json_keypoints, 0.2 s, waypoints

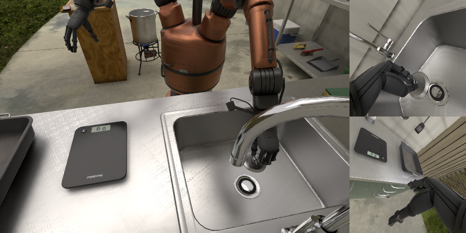R 600 -112 1102, 0 0 -100, 100 0 0, 81, tips 13 -10 103, 18 89 104, 3 90 105, -11 90 102. L 585 563 919, 0 1 -100, -77 -64 -1, 12, tips 15 -26 104, 16 -52 106, 3 -48 105, -10 -43 102. Camera 975 561 1399, -58 -43 -70, -57 82 -2
{"right": {"points": [599.9, -112.1, 1221.5, 549.5, -112.2, 1101.5, 650.1, -112.1, 1101.5], "thumb": [12.5, -10.3, 103.3], "index": [17.7, 89.0, 104.3], "middle": [3.3, 89.6, 105.3], "ring": [-10.5, 89.9, 102.2]}, "left": {"points": [584.5, 562.0, 1039.4, 572.5, 552.8, 919.3, 596.9, 573.0, 919.5], "thumb": [15.2, -25.7, 104.2], "index": [16.0, -51.8, 105.8], "middle": [2.7, -48.1, 104.9], "ring": [-10.4, -43.5, 102.4]}}

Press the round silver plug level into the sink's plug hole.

{"right": {"points": [599.7, -112.5, 1221.6, 549.3, -112.5, 1101.7, 649.9, -112.5, 1101.6]}, "left": {"points": [582.6, 572.1, 1014.2, 575.4, 566.8, 894.1, 591.2, 579.9, 894.3], "thumb": [15.7, -47.6, 96.2], "index": [16.8, -34.9, 99.3], "middle": [3.5, -42.1, 102.1], "ring": [-10.4, -44.2, 102.3]}}
